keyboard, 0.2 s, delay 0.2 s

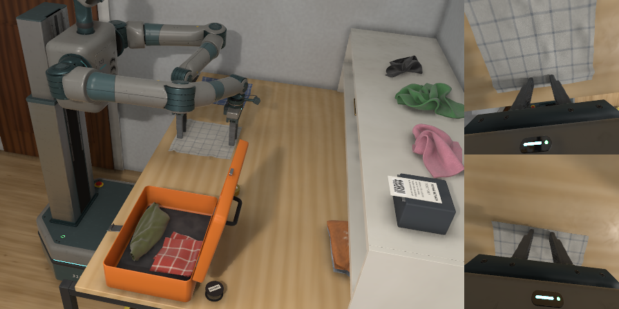R 70 1054 1625, 0 100 0, -19 0 -98, 42. L -150 1054 1660, 0 100 0, -19 0 -98, 44. Base. Camera 1068, 4 57 82, 100 -6 0

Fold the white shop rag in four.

R> x10 L> r1 x10
